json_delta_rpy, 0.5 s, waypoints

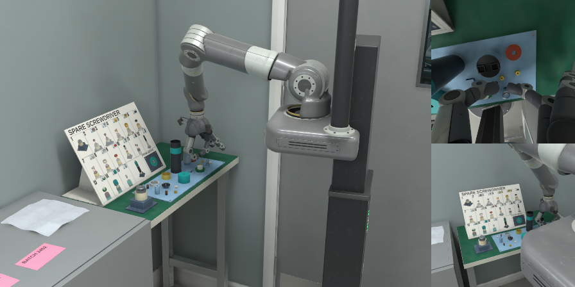R 543 -334 40, -3 -4 -100, -38 -92 5, 13, tips 0 -19 158, 30 119 162, 0 17 160, -30 119 162. Base. Camera -199 1776 899, 29 -90 -34, -95 -30 0

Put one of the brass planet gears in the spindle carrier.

{"arm": {"position": {"x": 0.0, "y": 0.2, "z": -6.0}, "rotation": {"roll": -0.2, "pitch": -0.3, "yaw": -0.2}, "grip": 0.09, "thumb": {"thumb_x": 0.0, "thumb_y": -0.1, "thumb_z": -0.1}, "index": {"index_x": 0.0, "index_y": 4.5, "index_z": -4.0}, "middle": {"middle_x": 0.0, "middle_y": -0.3, "middle_z": 0.1}, "ring": {"ring_x": 0.0, "ring_y": 5.5, "ring_z": -5.6}}, "base": {"forward": -0.1, "left": 0.0, "turn_left": 0.0}}
